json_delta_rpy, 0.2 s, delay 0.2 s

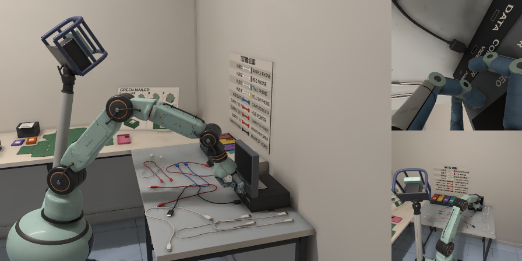R 608 -212 61, 35 -5 -93, 93 -12 36, 38, tips 0 27 101, 23 13 133, -23 14 132. Base. Camera 171 -1407 710, 22 93 -30, 97 -24 -2

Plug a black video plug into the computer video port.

{"arm": {"position": {"x": 3.0, "y": 4.4, "z": -17.8}, "rotation": {"roll": 0.1, "pitch": -0.2, "yaw": -0.9}, "thumb": {"thumb_x": 0.0, "thumb_y": 0.0, "thumb_z": 1.6}}}
